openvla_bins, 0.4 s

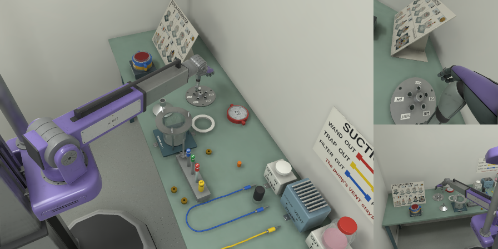R 75 -221 1659, 0 66 75, 38 -70 61, 93, tips 15 -17 118, 21 110 115, 4 112 119, -13 113 116, -28 108 94. Base. Camera 2017, 0 -66 -75

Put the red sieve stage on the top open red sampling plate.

188 170 112 128 133 134 255 128 128 128 128 128 128 128 128 128 128 128 128 128 128 128 128 128 128
